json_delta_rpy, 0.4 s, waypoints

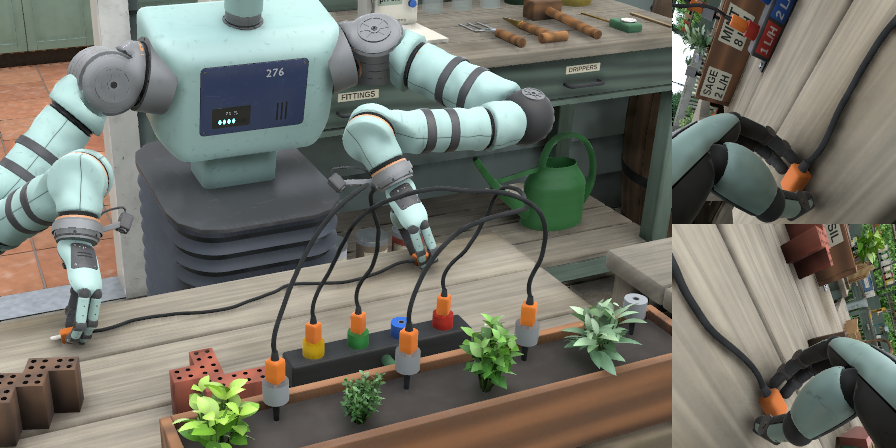R 485 -371 15, 2 -34 -94, 100 5 0, 27, tips 13 18 105, 20 58 105, 5 57 105. L 462 154 15, -1 29 -96, -100 -4 0, 27, tips 13 -18 105, 20 -58 106, 5 -58 105. Camera 1627 -474 684, -84 35 -42, 38 92 1

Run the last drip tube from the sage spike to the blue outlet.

{"right": {"position": {"x": -0.1, "y": -0.1, "z": 0.0}, "grip": 0.13, "thumb": {"thumb_x": 0.1, "thumb_y": 9.3, "thumb_z": 0.0}, "index": {"index_x": 0.0, "index_y": -8.7, "index_z": 0.1}, "middle": {"middle_x": 0.0, "middle_y": -8.1, "middle_z": 0.0}}, "left": {"position": {"x": -0.2, "y": -0.2, "z": 0.1}, "grip": 0.13, "thumb": {"thumb_x": 0.0, "thumb_y": -8.5, "thumb_z": 0.1}, "index": {"index_x": 0.0, "index_y": 9.4, "index_z": 0.1}, "middle": {"middle_x": 0.0, "middle_y": 8.1, "middle_z": 0.0}}}
